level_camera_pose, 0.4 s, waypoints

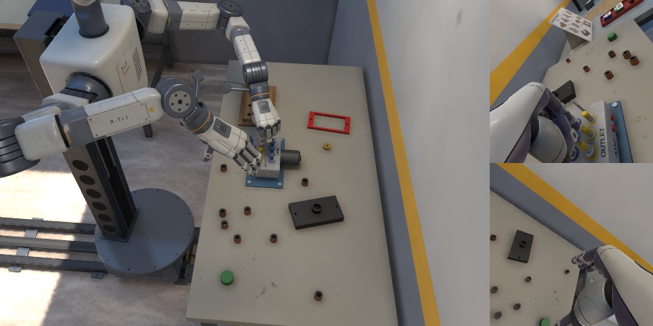R -31 773 640, 0 100 0, 99 0 -17, 96, tips 15 -12 123, 21 106 124, 4 106 125, -13 107 122, -28 104 102. L 60 1039 938, 7 97 -25, -26 26 93, 0, tips 21 -44 80, 17 -49 125, 6 -44 74, -10 -40 66, -22 -39 59. Base. Camera 1144, 0 77 63, 100 0 0
R492693410500600500599500483096t500500500i500500500m500500500r500500500l500500500 L515760484507597475474526593000t500500500i500500500m500500500r500500500l500500500 B500500500

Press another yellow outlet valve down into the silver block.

L515761490i500502499m500500501r500501501
